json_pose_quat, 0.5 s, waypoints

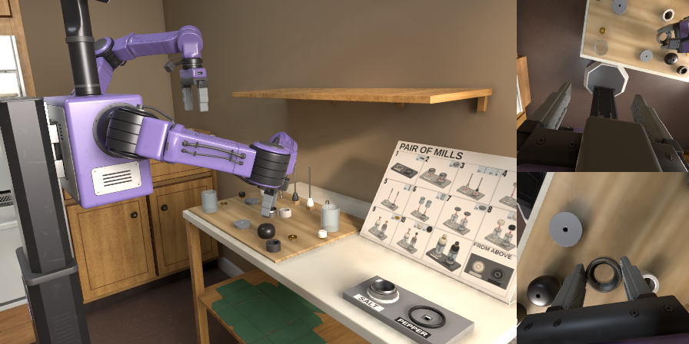R 512 -119 55, -16 21 -97, 80 60 0, 52. L 401 100 381, 0 0 -100, 0 -100 0, 94. Base. Camera -198 -1058 475, 57 79 -24, 80 -60 -5
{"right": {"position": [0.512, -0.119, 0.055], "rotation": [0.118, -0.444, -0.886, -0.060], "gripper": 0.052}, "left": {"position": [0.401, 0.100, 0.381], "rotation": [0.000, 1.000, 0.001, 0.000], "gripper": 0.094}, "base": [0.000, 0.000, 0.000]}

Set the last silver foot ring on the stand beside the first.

{"right": {"position": [0.498, -0.259, 0.089], "rotation": [0.136, -0.160, -0.977, -0.024], "gripper": 0.040}}
